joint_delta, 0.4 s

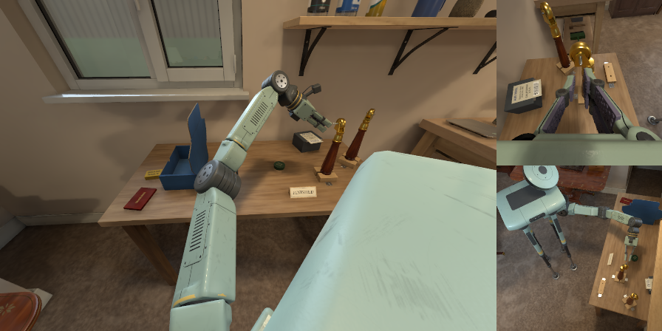R joints 40 90 49 54 79 81 44, 395 -706 1012, -57 -59 -57, -68 73 -8, 14. Torso joints 528. Base. Camera 213 -65 1271, 53 -60 -61, -75 -66 0

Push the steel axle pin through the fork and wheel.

R527517502441499502528500
